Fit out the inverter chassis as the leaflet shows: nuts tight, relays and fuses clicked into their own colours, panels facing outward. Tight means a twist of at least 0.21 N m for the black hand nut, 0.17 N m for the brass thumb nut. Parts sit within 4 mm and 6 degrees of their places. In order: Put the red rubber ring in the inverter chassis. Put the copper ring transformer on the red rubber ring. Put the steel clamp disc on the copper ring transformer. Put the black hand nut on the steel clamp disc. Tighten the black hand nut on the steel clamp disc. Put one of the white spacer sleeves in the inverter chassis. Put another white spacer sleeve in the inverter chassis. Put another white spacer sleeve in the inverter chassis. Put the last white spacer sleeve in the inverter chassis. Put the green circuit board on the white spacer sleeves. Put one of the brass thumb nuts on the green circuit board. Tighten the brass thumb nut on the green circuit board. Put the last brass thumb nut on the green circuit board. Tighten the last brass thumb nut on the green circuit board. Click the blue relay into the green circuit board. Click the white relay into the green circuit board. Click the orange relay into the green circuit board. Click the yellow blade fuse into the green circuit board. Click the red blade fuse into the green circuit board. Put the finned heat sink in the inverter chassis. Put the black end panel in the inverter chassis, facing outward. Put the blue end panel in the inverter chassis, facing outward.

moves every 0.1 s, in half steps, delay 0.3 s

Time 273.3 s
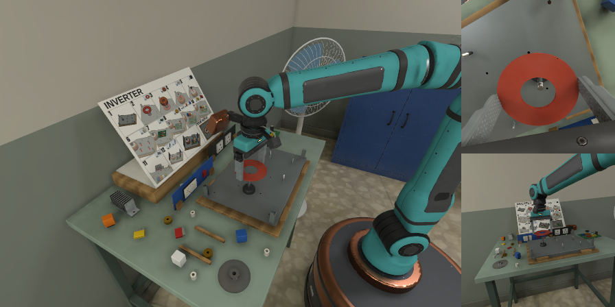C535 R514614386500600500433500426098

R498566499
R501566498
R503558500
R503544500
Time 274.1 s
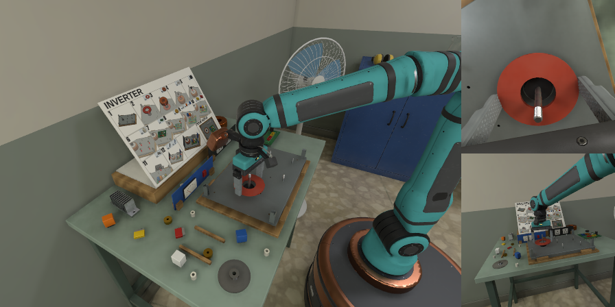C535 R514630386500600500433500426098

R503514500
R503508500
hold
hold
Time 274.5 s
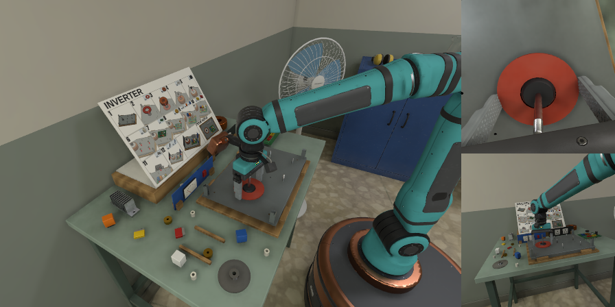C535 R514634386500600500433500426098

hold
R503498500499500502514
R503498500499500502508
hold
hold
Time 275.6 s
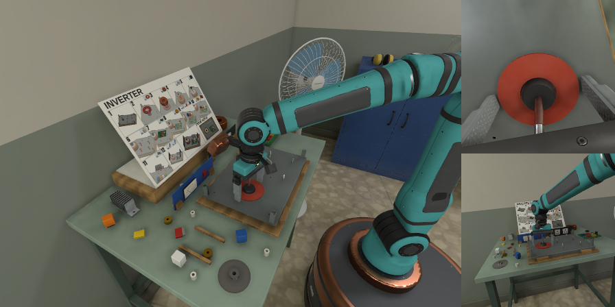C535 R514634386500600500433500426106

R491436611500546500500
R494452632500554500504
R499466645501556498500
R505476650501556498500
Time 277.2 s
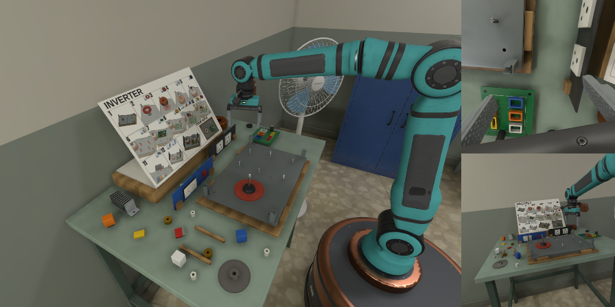C535 R513619471500600499404500528110

R445516625501568498500
R429518610501568498500
R410520586502564501500
R401520565502560501500
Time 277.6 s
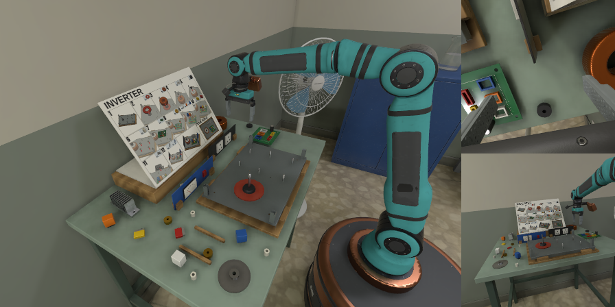C535 R508621494500600499421500562110

R404520541502550501500
R417518523500540500500
R438516510500528500500
R458512503500518500500
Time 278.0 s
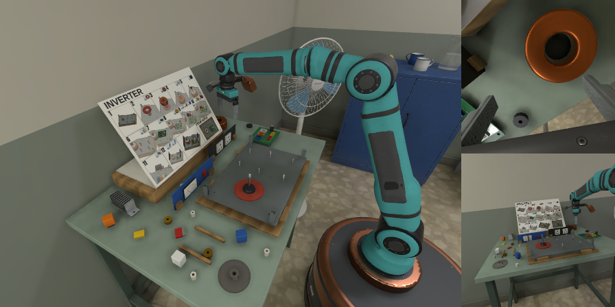C535 R492625507500600500448500585110

R479506500
hold
hold
hold
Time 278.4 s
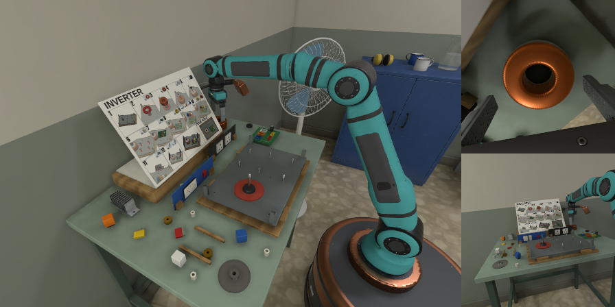C535 R483627508501600500460500592110

R503516500
R500534500
R500552500
R500554500
R501548498
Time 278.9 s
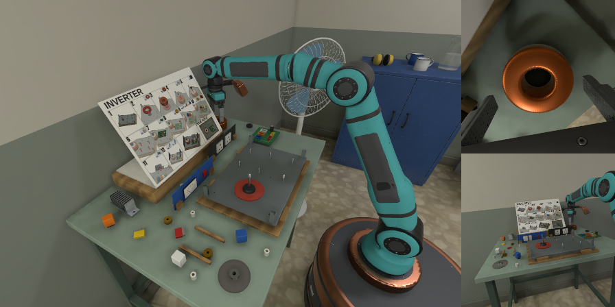C535 R483629508501600500460500592110

R501538498
R503528500
R503520500
R503510500
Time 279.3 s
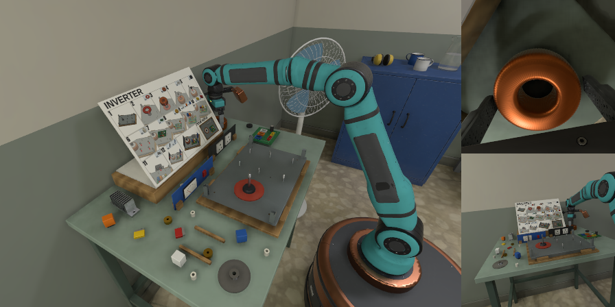C535 R482638508501600500460500592110

R503504500
hold
hold
hold
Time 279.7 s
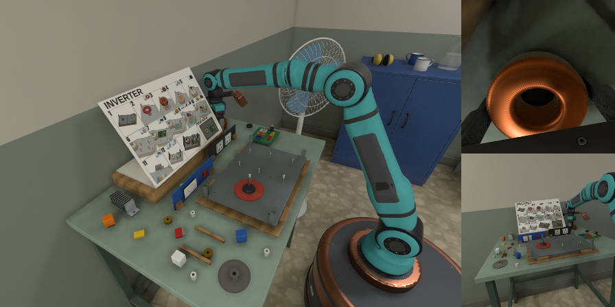C535 R482641508500600500460500592110

R503496500502500501468
hold
hold
hold
hold
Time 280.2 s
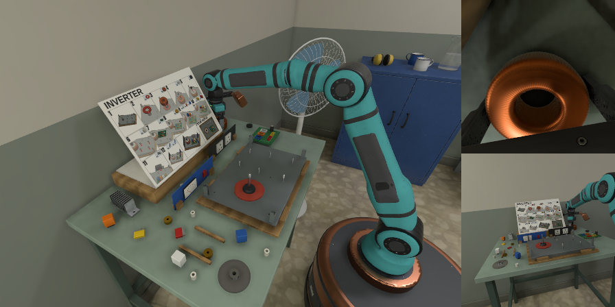C535 R482642508500600500460500592103

hold
R503486500
R503474500
R506454500
R514432499
R538416496
R562404493499498502500
R589408479
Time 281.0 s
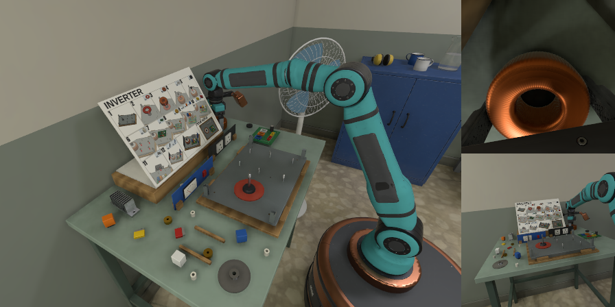C535 R483639508500600500460500592103

R605414461
R610428434500498500500
R601438410
R584448387500496500500
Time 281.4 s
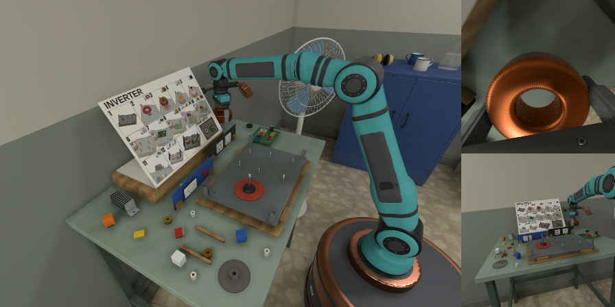C535 R493626506500600500459500591103

R564454370
R543460358
R527466352500498500500
R516470350
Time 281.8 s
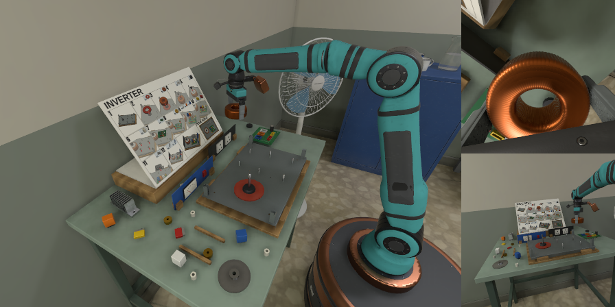C535 R509618492499600500458500591103

R507474348498496499500
R500474347
R496476346
R492478347500498500500
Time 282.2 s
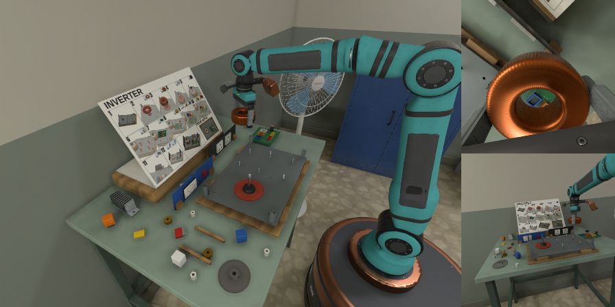C535 R514614467499600501457499590103

R492482347
R492482347499496502500
R492484347
R492484347
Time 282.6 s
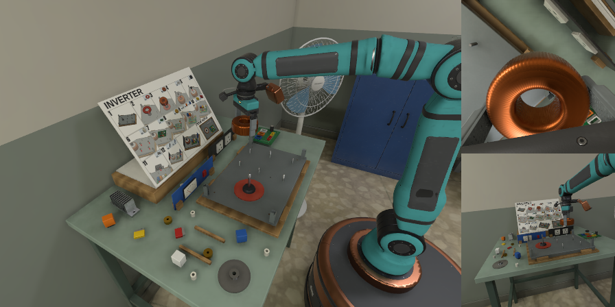C535 R513612442500600501456499590103

R494486347
R499488351498498499500
R505488356
R509492373500496500500
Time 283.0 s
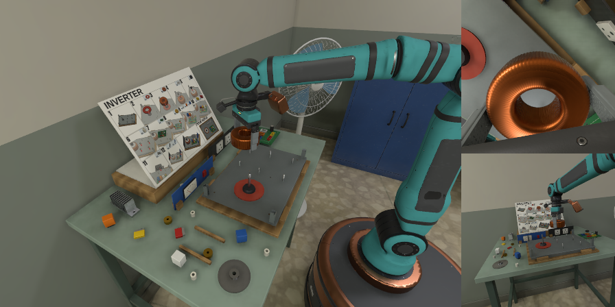C535 R512611417500600501455499589103

R511496396
R510498424
R509498450
R507498474
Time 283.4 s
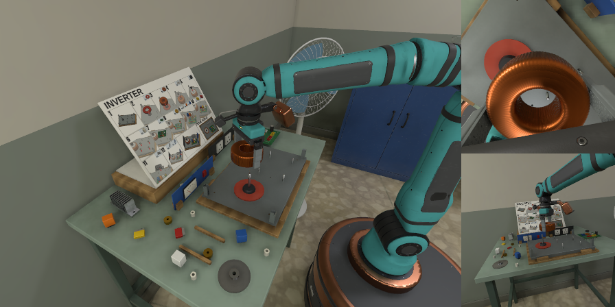C535 R512611394500600501454499589103

R503494487
hold
hold
hold
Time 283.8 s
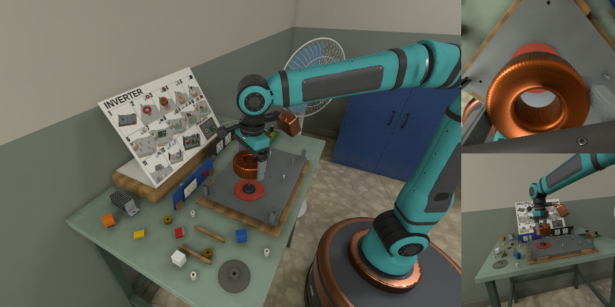C535 R514613386500600501453499588103

hold
R503510500
R502534501499500502500
R502558501
R502564501
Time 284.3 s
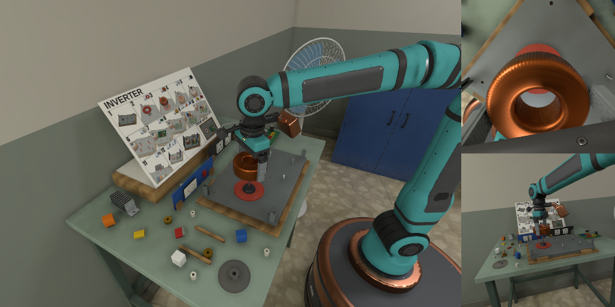C535 R513613386500600501453499588103

R503558500
R504544498
R504530498
R504520498
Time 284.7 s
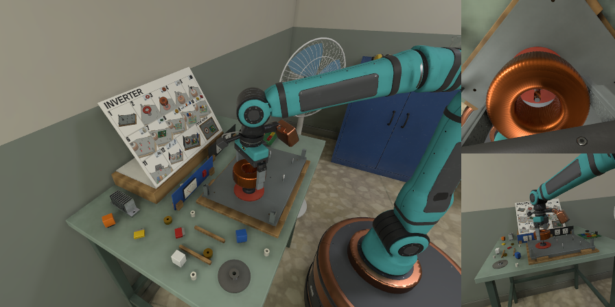C535 R513624386500600500453500588103

R503514500
R503508500
R503502500
hold
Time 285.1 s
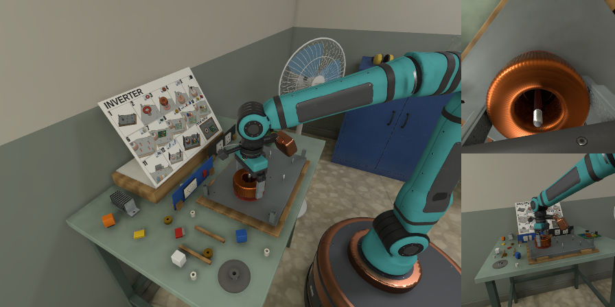C535 R513631386499600500453500588103

hold
R503488500
hold
hold
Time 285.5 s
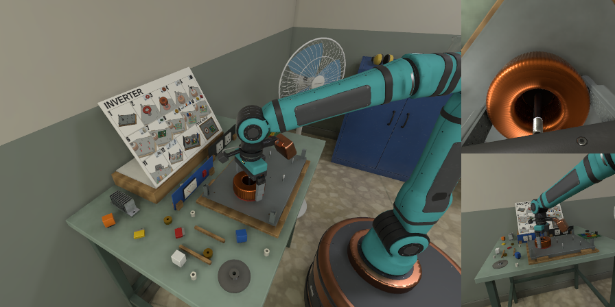C535 R513633386500600500453500588103

hold
R503498500500500500514
R503498500500500500506
hold
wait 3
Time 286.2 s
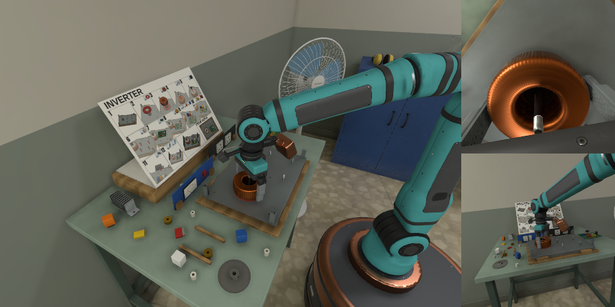C535 R514632386500600500453500588109

R503482500
R503464500
R503442500
R501428498500498500500
R499418489500490500500
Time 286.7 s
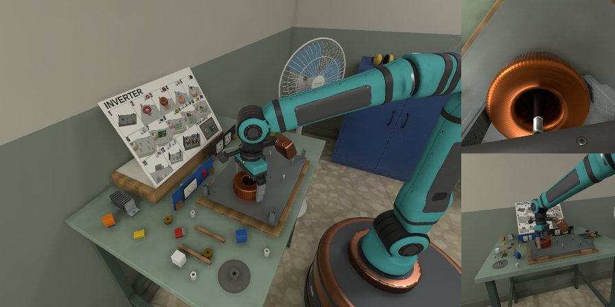C535 R513632386500600500453500588109

R497416473500478500500
R490428447500456500500
R486448424500436500500
R482474408500424500500
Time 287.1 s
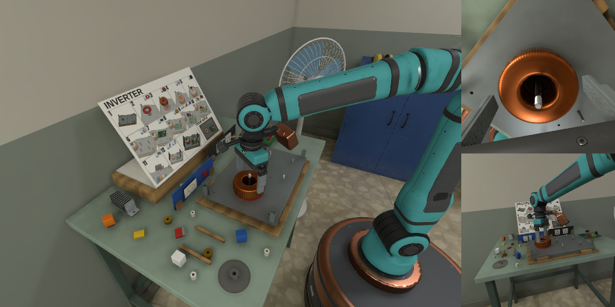C535 R513620385500600500451500587109

R481494402500418500460
R480508401499418502460
R480518401499418502460
R480524401499418502465
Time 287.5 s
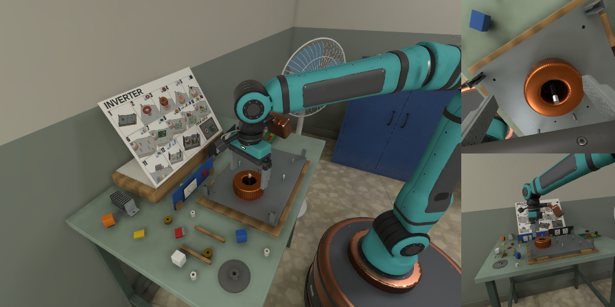C535 R511612373500600500423500564107

R483528401500418500500
R483532401500418500500
R481534402499418502500
R480536404497420500500
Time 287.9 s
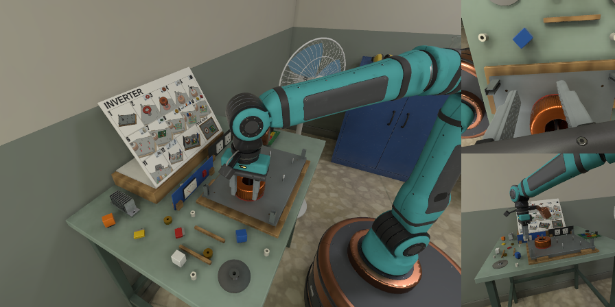C535 R507616356500600500402500521040

R480540404497420500500
R480544406499424502500
R484546412499428502500
R487544423499436502500
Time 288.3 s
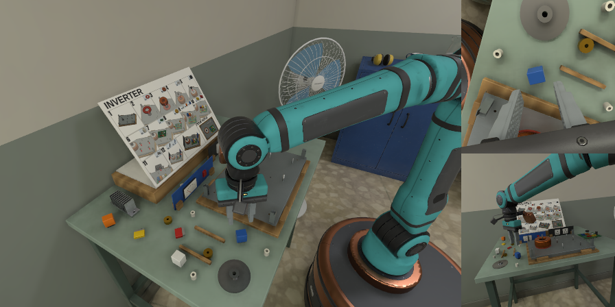C535 R504622340500600500403500474040

R490542436499446502500
R492542454499462502500
R495542472500478500500
R499540486500490500500
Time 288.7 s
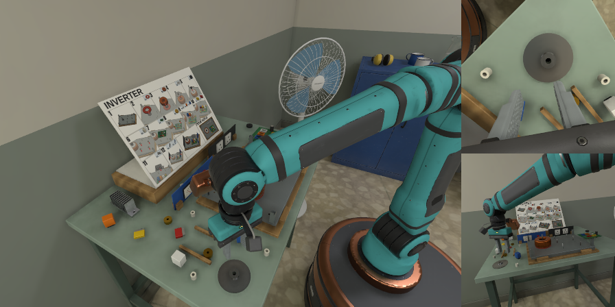C535 R500630326500600500422500437040

R502536494
R503528500
R503522500
R503514500
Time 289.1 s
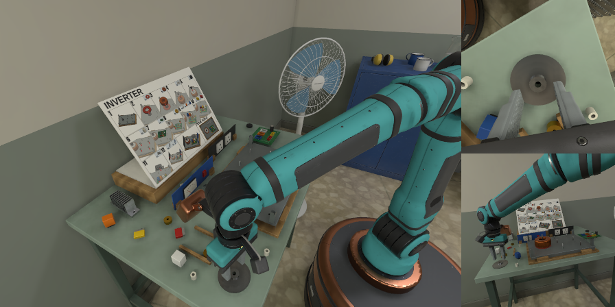C535 R499637321500600500432501427040

hold
hold
hold
hold
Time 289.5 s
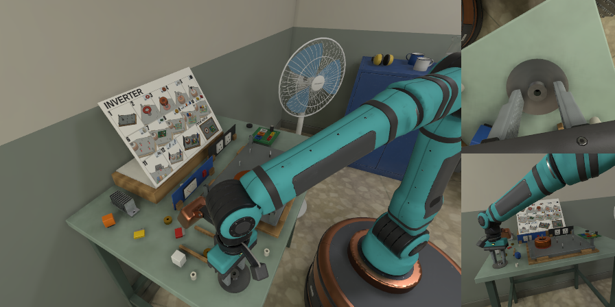C535 R500641321500600500432500427040

R506498500500500500472
hold
hold
R503496500
hold
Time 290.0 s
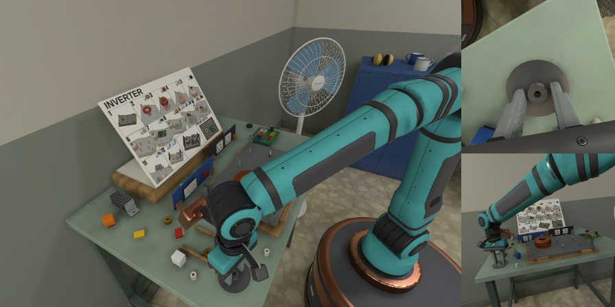C535 R500641321500600500432500427022

hold
R503478503
R505456510
R510426535
R516406567
R524402600
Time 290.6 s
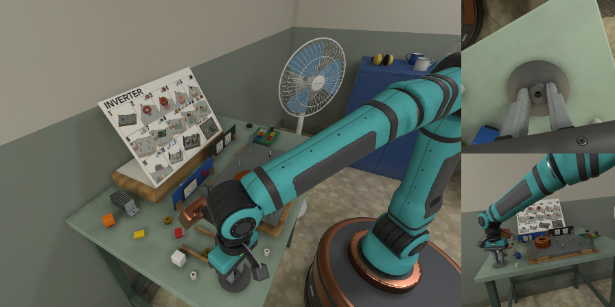C535 R500639321500600500432500427022

R529408625500498500500
R533420639
R535430646
R535442652
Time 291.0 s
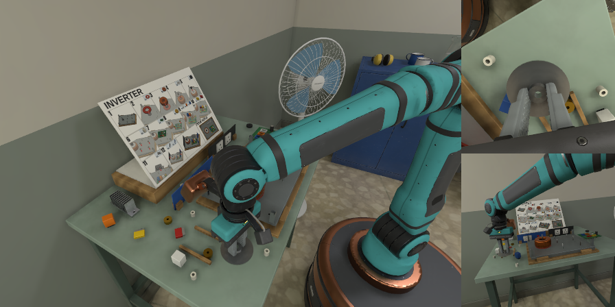C535 R503624335500600500432500427022

R535450652
R534460648
R533470639
R529484620
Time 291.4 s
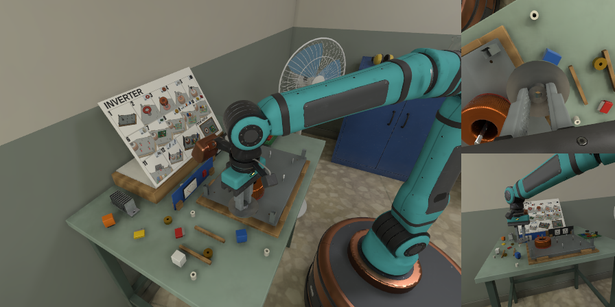C535 R508614360500600499432499426022

R524498597
R516510567
R510514540502498501500
R506512518
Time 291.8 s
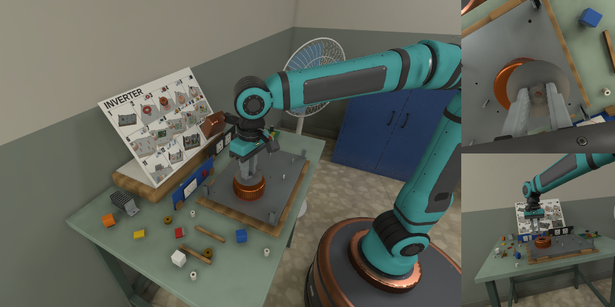C535 R512611381500600499432500426022

hold
R504500501500500500500
hold
hold
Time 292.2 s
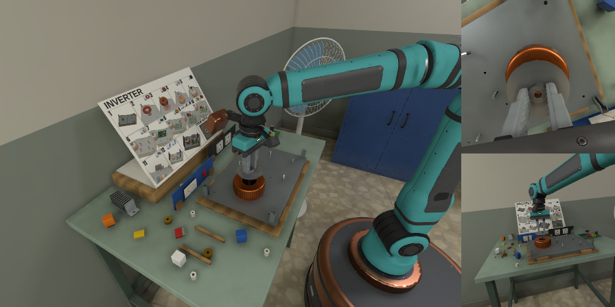C535 R513613386500600500433500426022

R503498500
R503500503
R503504503
R502506501
R503508500
R503510500
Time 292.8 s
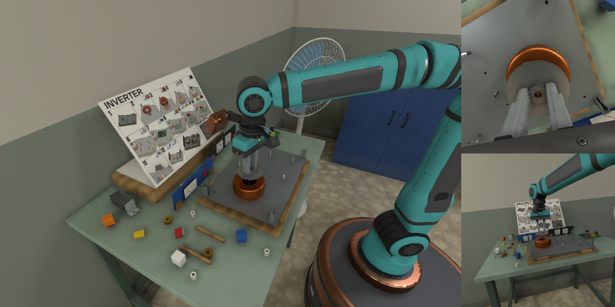C535 R513614386500600500433500426022

R503510500
R503510500
R503512500
R503512500
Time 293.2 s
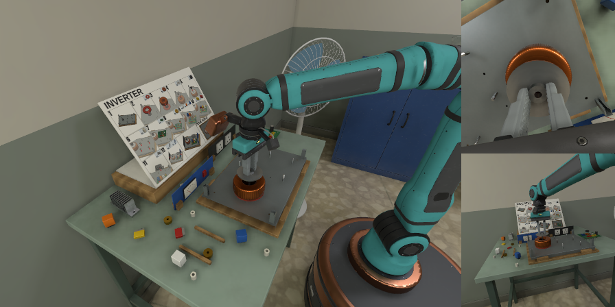C535 R513616386500600500433500426022

R503512500
R503510500
R503510500
R503510500
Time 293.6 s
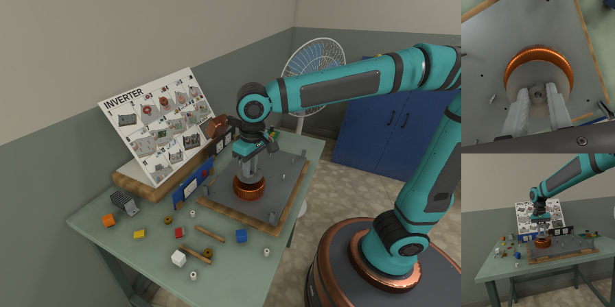C535 R513618386500600500433500426022

R503514500
R503496500
hold
hold
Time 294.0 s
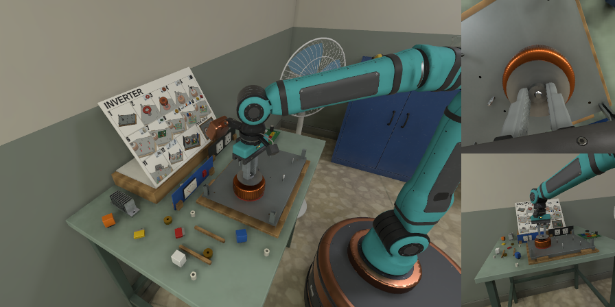C535 R513619386500600500433499426022

hold
hold
hold
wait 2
R501498498
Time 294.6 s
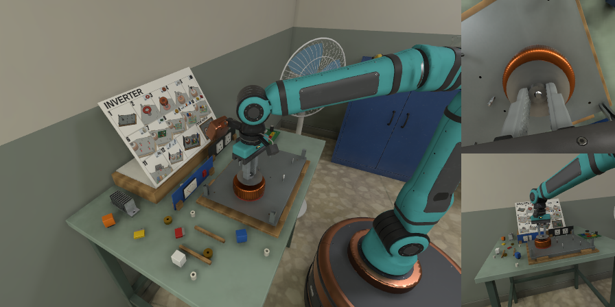C535 R513619386500600500433500426022

hold
hold
R504498498
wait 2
R504496501
R503496503
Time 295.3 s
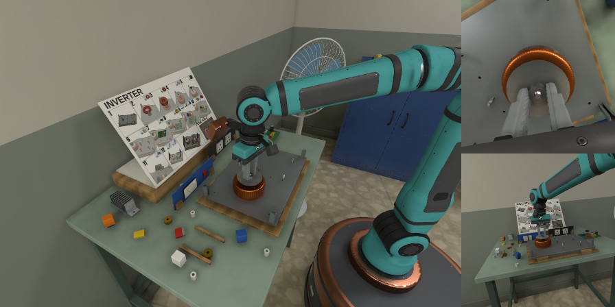C535 R514619386500600500433500426022

hold
hold
R502498501
hold
R500498500
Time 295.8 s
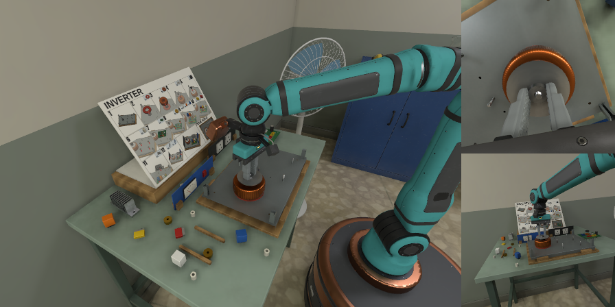C535 R513619386500600500433500426022

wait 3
R503498500
R503500500
R503504500
R503506500
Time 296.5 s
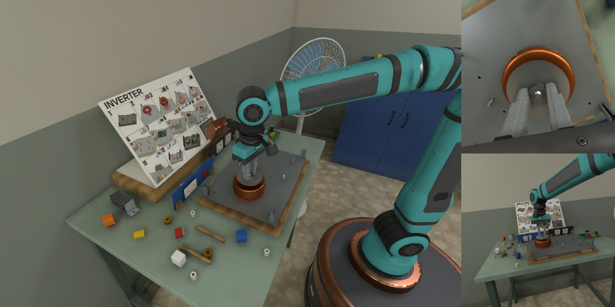C535 R513620386500600500433500426022

R503506500
R503506500
R503506500
hold
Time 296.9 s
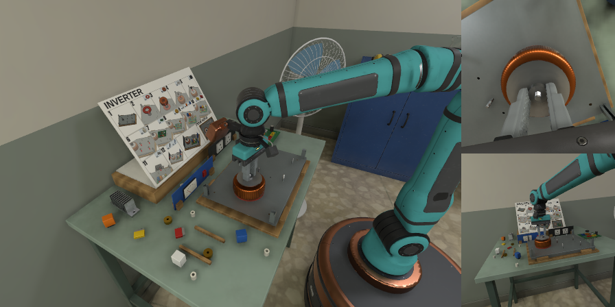C535 R513621386500600500433500426022

hold
hold
R503500500500500500514
R503500500500500500508
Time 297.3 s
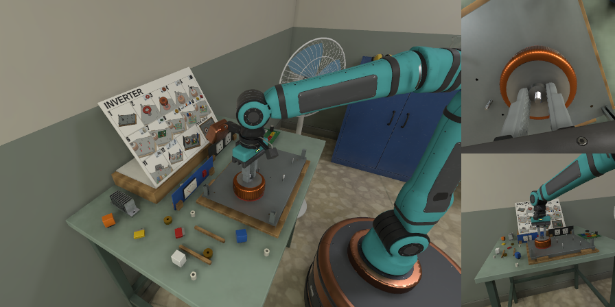C535 R513622386500600500433500426022

hold
hold
hold
hold
R504478501
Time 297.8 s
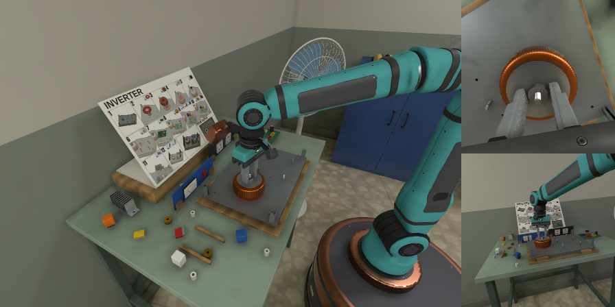C535 R513622386500600500433500426030

R505460507
R506442536500496500500
R510438572500492500500
R512446611500488500500
R515458639500486500514
R517472655500484500500
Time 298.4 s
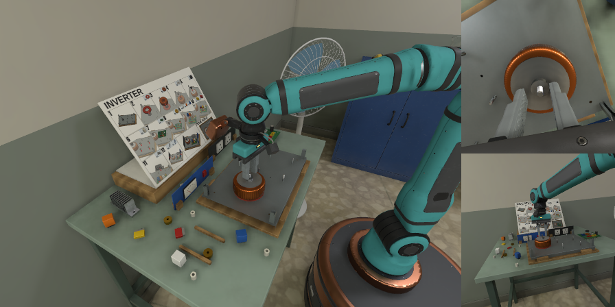C535 R514616389500600500434500425030

R518484660500484500500
R519492664502484501500
R519498664503484500500
R519502664503484500500
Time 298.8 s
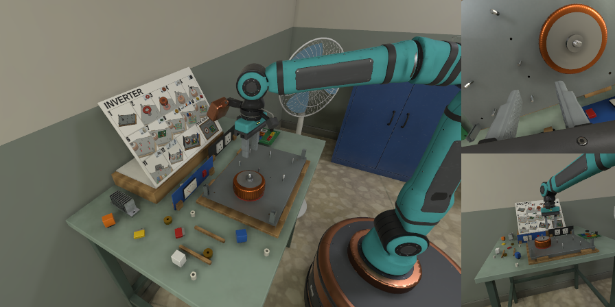C535 R515610412500600499440499420044

R518508663503484500500
R519512664502482501500
R519518664502482501500
R518522663501482498500
